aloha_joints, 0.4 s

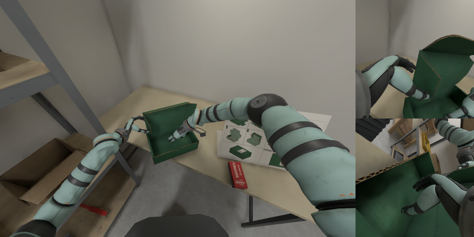R joints 94 27 -124 65 -6 39 40, 537 -20 39, 28 14 -95, -43 90 1, 56, tips 13 5 105, 17 74 105, 3 74 105. L joints 19 33 -18 111 38 -43 84, 545 136 166, 37 -79 -49, -93 -32 -17, 66, tips 12 3 104, 18 -76 106, 4 -76 105. Torso joints 263. Base. Head -3 39. Camera 136 -4 612, 70 -4 -71, -5 -100 1
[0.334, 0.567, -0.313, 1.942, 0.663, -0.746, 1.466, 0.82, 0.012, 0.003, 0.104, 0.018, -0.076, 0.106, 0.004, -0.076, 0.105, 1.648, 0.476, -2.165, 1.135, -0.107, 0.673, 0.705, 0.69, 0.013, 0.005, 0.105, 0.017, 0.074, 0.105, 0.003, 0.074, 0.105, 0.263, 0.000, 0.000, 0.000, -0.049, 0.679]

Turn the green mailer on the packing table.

[0.215, 0.655, -0.264, 2.067, 0.708, -0.732, 1.468, 0.77, 0.013, -0.002, 0.104, 0.018, -0.076, 0.105, 0.004, -0.076, 0.105, 1.791, 0.683, -2.153, 1.444, -0.083, 0.411, 0.745, 0.49, 0.013, 0.016, 0.104, 0.017, 0.063, 0.105, 0.003, 0.065, 0.105, 0.264, 0.000, 0.000, 0.000, -0.049, 0.679]
